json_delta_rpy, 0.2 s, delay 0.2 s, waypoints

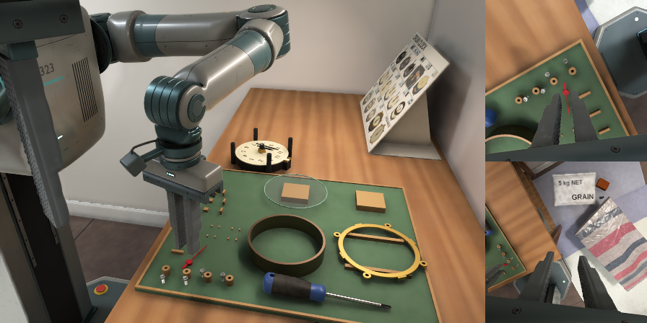R 429 -491 347, 0 1 -100, -57 -82 -1, 40. L 418 -169 57, -1 0 -100, -94 35 1, 17. Base. Camera 626 -665 508, -19 86 -48, 98 21 0

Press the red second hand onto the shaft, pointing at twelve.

{"right": {"position": {"x": -0.1, "y": 0.3, "z": 0.1}}, "left": {"position": {"x": 0.7, "y": 0.0, "z": -3.9}}, "base": {"forward": 0.0, "left": -0.2, "turn_left": 0.0}}
